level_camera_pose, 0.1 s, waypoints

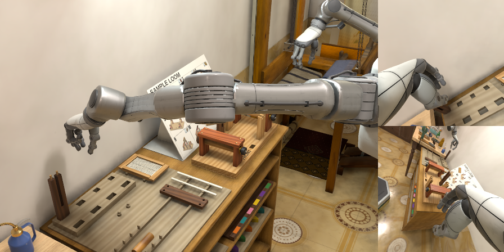R 468 675 1648, 0 100 0, -88 0 -48, 43, tips 14 21 134, 25 80 136, 7 80 135, -11 43 71. L -325 681 1049, -9 99 7, 84 11 -53, 23, tips 15 -31 134, 26 -71 135, 7 -70 135, -11 -43 71. Base. Camera 1678, -1 51 86, 100 2 0
R617669662500600500412500452043t500500500i500500500m500500500r500500500 L419670512491599507584511447023t500500500i500500500m500500500r500500500 B500500500

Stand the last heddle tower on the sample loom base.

L408669504491599505583510446022t501499500i500501500m500501500 B500499500
